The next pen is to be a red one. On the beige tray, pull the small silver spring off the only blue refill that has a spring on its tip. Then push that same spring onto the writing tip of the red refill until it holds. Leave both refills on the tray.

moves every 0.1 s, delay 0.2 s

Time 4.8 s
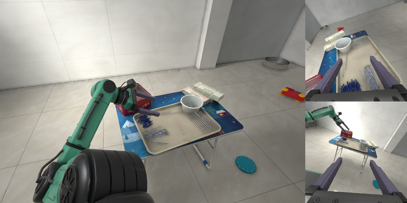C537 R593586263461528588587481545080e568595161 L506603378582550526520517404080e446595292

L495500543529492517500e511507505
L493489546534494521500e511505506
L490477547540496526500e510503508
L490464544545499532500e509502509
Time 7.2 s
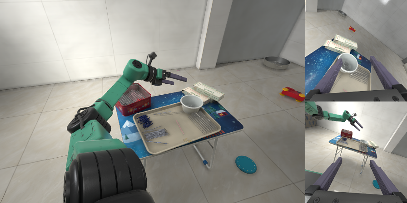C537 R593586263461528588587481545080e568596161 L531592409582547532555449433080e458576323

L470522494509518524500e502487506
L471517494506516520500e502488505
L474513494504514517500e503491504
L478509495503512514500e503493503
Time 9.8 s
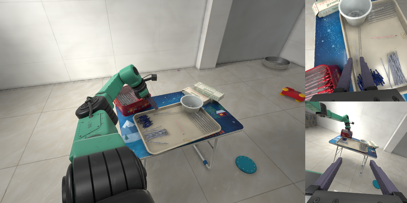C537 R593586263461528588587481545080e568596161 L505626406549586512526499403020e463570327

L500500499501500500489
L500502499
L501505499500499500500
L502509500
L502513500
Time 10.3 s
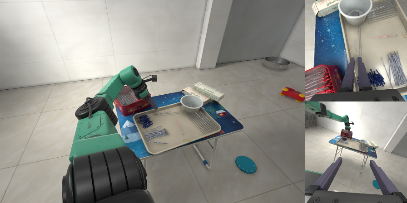C537 R593586263461528588587481545080e568596161 L506627406549586513526500403008e463571327

L502514500501499501500
L502514499
L501512499
L501509499
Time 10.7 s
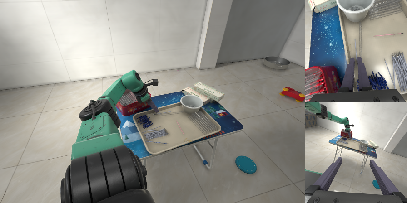C537 R593586263461528588587481545080e568596161 L507634406548587514527501404008e465573327

L500506499
L499504499500499500500
L499502499
L500501499
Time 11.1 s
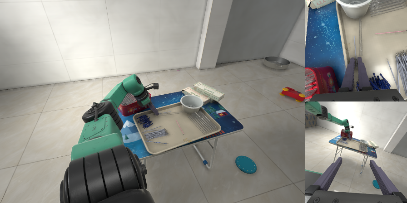C537 R593586263461528588587481545080e568596161 L507638406548587514527501404008e466574327

hold
hold
L500500499500500500492
hold
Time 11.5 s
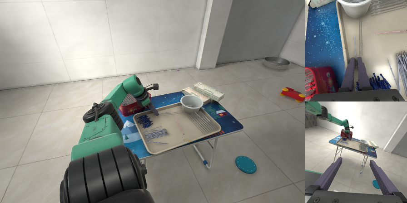C537 R593586263461528588587481545080e568596161 L507638406548587514528501404008e467575327

hold
hold
hold
hold
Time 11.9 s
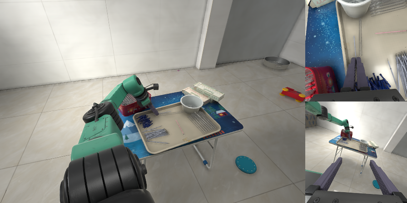C537 R593586263461528588587481545080e568596161 L507638406548587514528501404003e467575327

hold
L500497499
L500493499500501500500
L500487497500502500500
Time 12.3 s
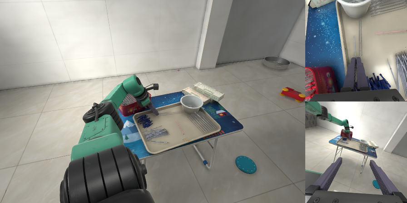C537 R593586263461528588587481545080e568596161 L507638406547587514528501404003e467575327

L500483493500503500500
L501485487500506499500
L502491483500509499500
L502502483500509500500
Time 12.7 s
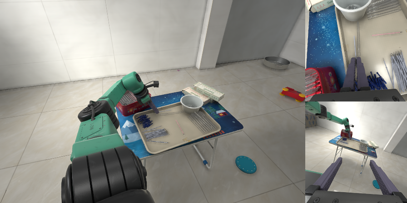C537 R593586263461528588587481545080e568596161 L507633404548587513524501403004e464573327

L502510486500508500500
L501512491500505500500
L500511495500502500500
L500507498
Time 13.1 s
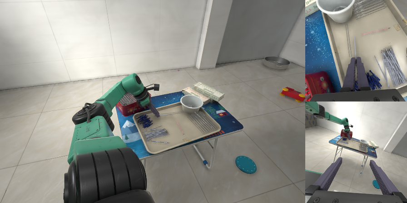C537 R593586263461528588587481545080e568596161 L508635398549587507512501401004e461574325

L500503499
hold
L499499500500500500510
L499499500500500500509
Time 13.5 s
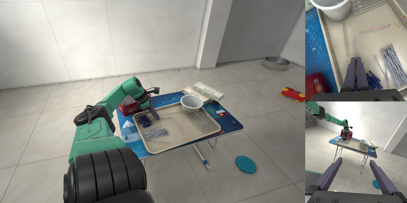C537 R593586263461528588587481545080e568596161 L508638397549587506511501401004e461576324

hold
hold
L500499499
hold
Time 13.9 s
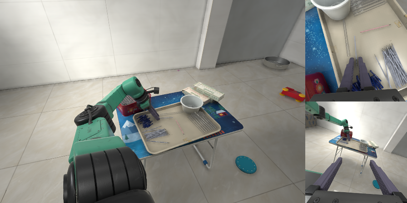C537 R593586263461528588587481545080e568596161 L508638397549587506511500401012e462576325

hold
hold
hold
L500499498
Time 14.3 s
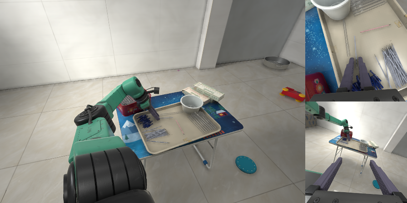C537 R593586263461528588587481545080e568596161 L508638397549587506511501401012e461576325

hold
hold
hold
L500496499
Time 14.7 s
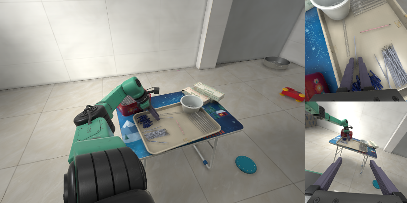C537 R593586263461528588587481545080e568596161 L508638397549587506511501401012e461576324

L501494499
L505492500
L510490500500500500508
L516489501e509500504
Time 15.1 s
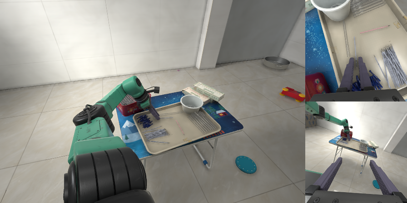C537 R593586263461528588587481545080e568596161 L509637397549587506511500401012e461575324

L519490502500501499500
L520492501
L518493501
L513495501
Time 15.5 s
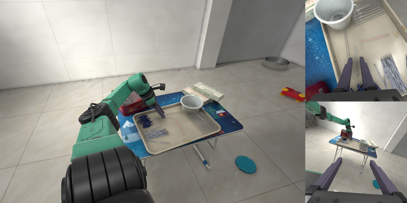C537 R593586263461528588587481545080e568596161 L516634398550587505510500401020e464575326

L507497500
L503498499
hold
hold
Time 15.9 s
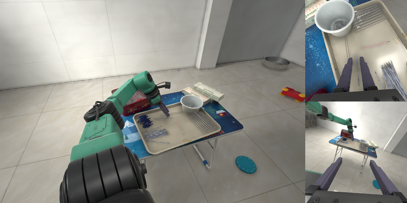C537 R593586263461528588587481545080e568596161 L521632399550587505510500401020e467574327

L499501499500500500490
L499503499
L500505499500499500500
L500507500
L500508500
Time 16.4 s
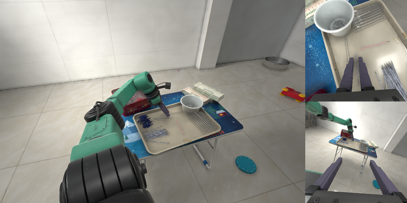C537 R593586263461528588587481545080e568596161 L521633398550587505510500401013e468575328

L500508499
L499507499
L499505499
L500503499
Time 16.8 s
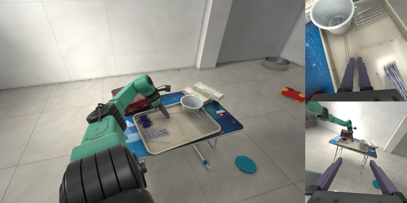C537 R593586263461528588587481545080e568596161 L521637399550587506511500401010e469576327

L500501499
L500501499
L500501499500500500490
hold
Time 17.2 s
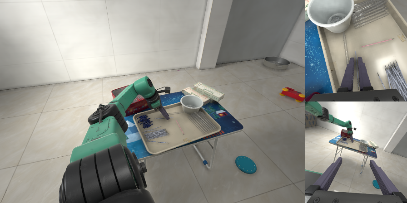C537 R593586263461528588587481545080e568596161 L521639399550587506511500401010e470577327

hold
hold
hold
hold
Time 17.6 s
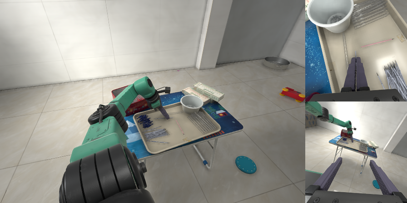C537 R593586263461528588587481545080e568596161 L521639399550586506511500401002e470577327

hold
R499500500500500500460 L499498499
R499500500500500500460 L500495499
R499499499500500500460 L502487497499499500500
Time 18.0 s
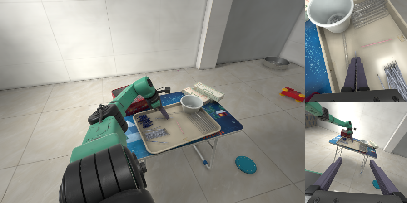C537 R593586263461528588587481545080e568596161 L521639399550586506511500401002e470577327

R500499498500500500463 L504480495497497499500
L506477491495494499500
L509477488493491499500
L513480485491489498500
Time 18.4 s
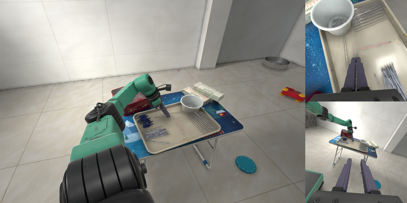C537 R593586263461528588587481545026e568596160 L522635398550587505512499401002e468575327

R499499500 L514484484490488497500
Re506489489 L509490489494492498500
Re512476479 L502496495498498499500
Re513471478
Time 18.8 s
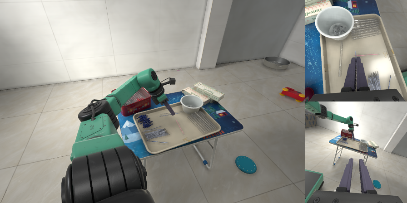C537 R593586263461528588587482545016e568596161 L527626392552586503529485405002e464573327

Re512470481
Re510471485
Re509472489
Re508474491
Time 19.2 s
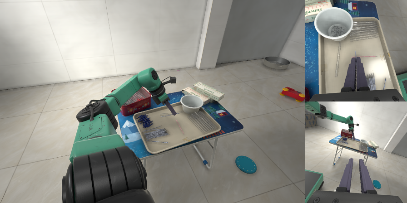C537 R593586263461528587587481545016e573584152 L528625391552585502531483406002e463573326

Re507476493
Re506477495
Re506478497
Re505480498
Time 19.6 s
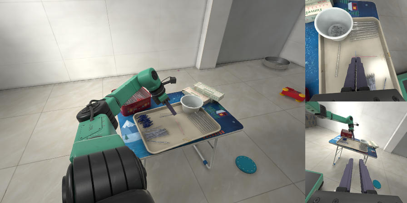C537 R593586263461528588587481545016e577572148 L528625391552585502531483406002e463573326

Re505481500
Re504482500
L505496494497496499500
R500500500498501500500 L514491485493491497500
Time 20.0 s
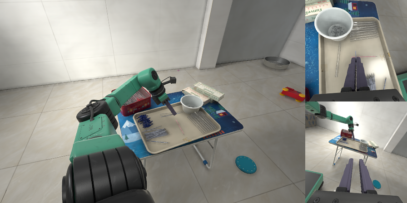C537 R593586263461528588587481545016e579563147 L528625391552585502530483406002e463573326

R499501502496504502500 L520488477491487496500
R499501505493506503500 L522488473490486495500
R498502509490507503500 L524488471489486494500
R497504514488508504500 L526489469489486494500
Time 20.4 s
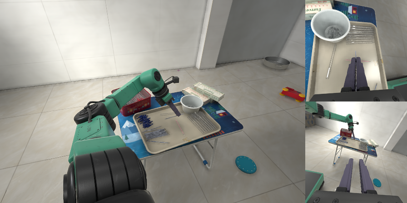C537 R593586264463530588589484543016e580560146 L534622386555584501541475412002e461574325

R496505519487509505500 L527490468490486493500e495514490
R495506523487510506500e513484518 L527491467491486492500e496516489
R495508527488510506500e515482524 L528492467491486492500
R494510530488509507500 L528493466491487492500
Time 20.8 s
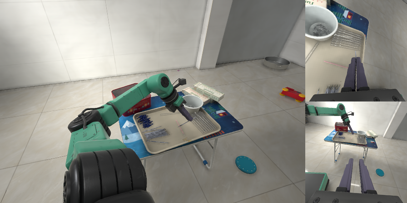C537 R592588270471544585594496534016e582557150 L545618373562579502555458428002e458579321

R493511531488508507500 L527493467492487491500
R491511533488507508500e511466543 L525494469493487491500
R492511533489507508500e504444554 L523495470493487491500
R495512532489508508500e496447559 L523496470493487491500
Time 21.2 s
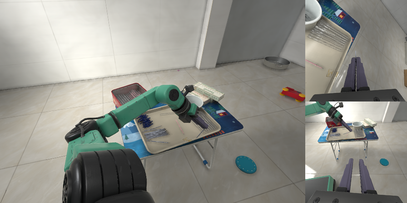C537 R589592283476557579597511521016e589550163 L558615359570571507563443447002e456584316

R496513533488508508500e491465560 L523496468493487491500
R494514533488508509500e489483557 L522496469494486490500
R492513531489507510500e488495552 L520497471495486489500
R492513526490506511500e488503546 L518497473496486489500
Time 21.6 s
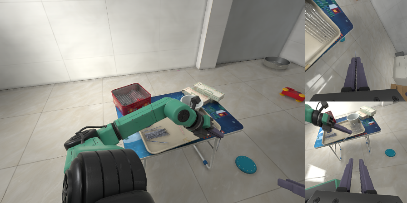C537 R586598298476567570596526508016e588531188 L569614345577562515563430466002e456589312

R492512522490505511500e488508539 L515497476496487489500
R493510516492505510500e490510531 L512498480497488490500
R495507511494504508500e491508523 L509498484498490492500
R497505505496502506500e494507515 L505499489498493495500
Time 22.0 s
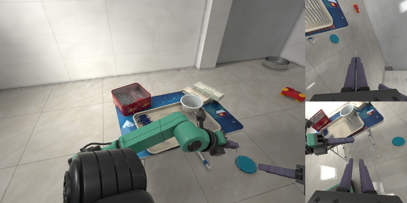C537 R583605310470574561591542493016e582531208 L577613334582550528555418484002e458598304

R498502502498501504500 L502499494499496497500
hold
R499499500
hold
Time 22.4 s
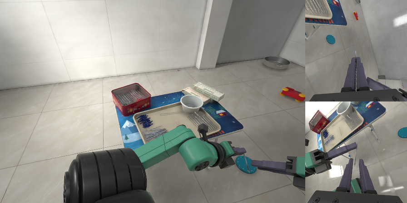C537 R581607314465575557586550487016e580534215 L580612329582543537549413492002e461605294

hold
hold
L500499499
R500498498
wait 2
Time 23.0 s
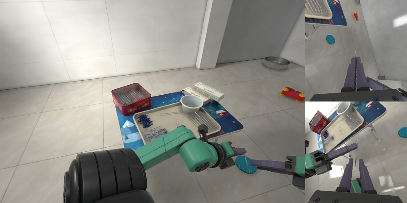C537 R581607314465575557585550486016e580534215 L580612329582543537549413492002e462605294

R498501499
R497503499499501500500
R496506500
R495507501
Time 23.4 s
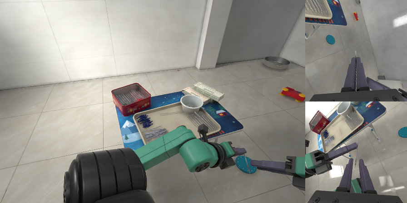C537 R581608314465575557585550486016e580534215 L580612329582543537549413492002e462605294

R494509501
R495509500
R496506500
R497503500
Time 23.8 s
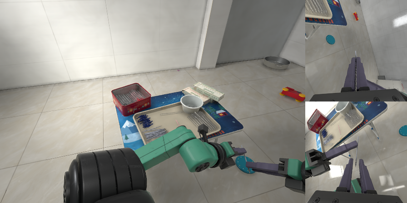C537 R578611314466575556585550485016e579535216 L580612329582543537549413492002e462605294

R499501499
R500500499
R500499499500500500484
hold
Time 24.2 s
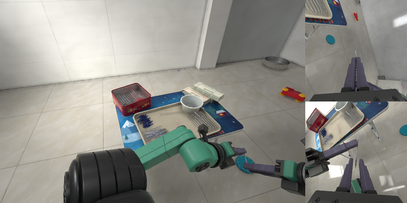C537 R578613315466575556585550485016e579536217 L580612329582543537549413492002e462605294

hold
hold
hold
hold
R499499498 L500499500
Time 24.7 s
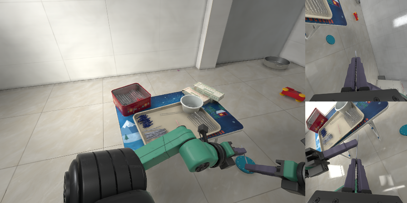C537 R578613315466575556585550485004e579536217 L580612329582543537549413492002e462605294

R499499497 L500499501
R499499493 L500499502
R498499490 L500499504
R498499489 L501499505
R497499488 L501499505
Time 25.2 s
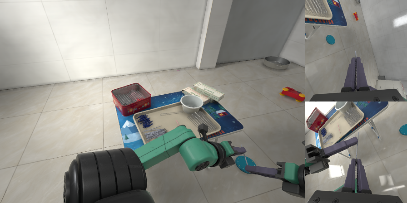C537 R577613313466575556585550485004e580535216 L580612330582543537549413492002e462605294

R497499490 L501499504
R499499493 L500499502
R500499496 L500499501
hold
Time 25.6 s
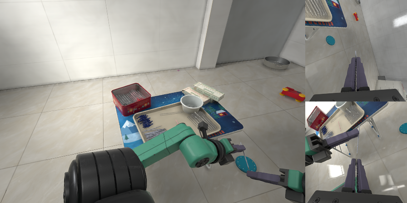C537 R577613309466575556585550485004e581532212 L581612332582543537549413492002e462605296

hold
hold
L498499501500501501500
L496499504501503503500
L492500508502506505500
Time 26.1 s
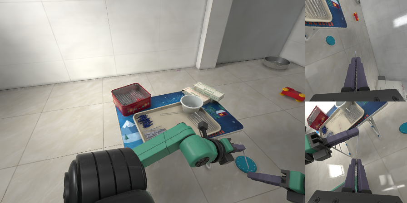C537 R577613308466575556585550485004e581532211 L581612332582543537549413492002e462605296

L489501512502509507500
L485501518502511509500
L482502522503513510500
L479502524504513510500
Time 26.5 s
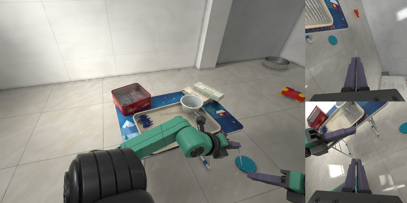C537 R577613308466575556585550485004e581532212 L578613335582548532553416487002e459599303

L477503527505513509500
L476504528505513509500
L474505529506513509500
L473506530507514509500
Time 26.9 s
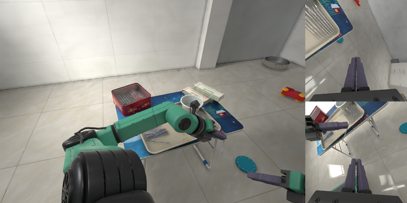C537 R577613308466575556585550485004e581532211 L568614347578560517562427470002e454587313

L472506531507514509500
L472507532507513508500
L472508532508513508500
L471509531509513508500
